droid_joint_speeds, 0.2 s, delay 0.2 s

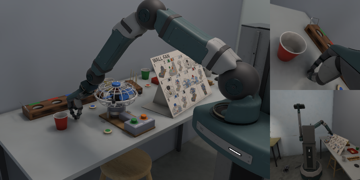R joints 61 54 88 1 0, 392 -570 24, 0 0 -100, 48 -88 0, 2, tips 15 33 124, 16 58 125, 6 44 71. Torso joints 638. Base. Camera 672 505 580, -44 -82 -37, -88 47 2

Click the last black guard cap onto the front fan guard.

[0.16, -0.26, -0.09, 0.35, 0.00, 1.00, 0.000, 0.000, 0.000, 0.000, 0.000, 0.000, 0.000, 0.000, -0.007, 0.000, 0.000, 0.000, 0.00]
